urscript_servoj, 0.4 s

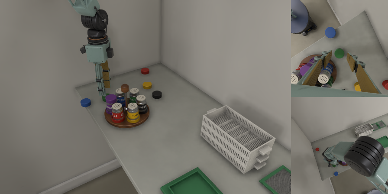R joints -30 48 101 -1 31 70, 717 392 71, -1 -1 -100, 64 77 -1, 67. Torso joints 166. Camera 406 -578 694, 40 72 -57, 86 -50 -3
servoj([-0.5209, 0.8465, 1.7616, -0.0101, 0.5436, 1.2200])
rq_move(158)
set_torso([0.166])

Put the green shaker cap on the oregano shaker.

servoj([-0.5191, 0.8491, 1.7699, -0.0040, 0.5236, 1.2119])
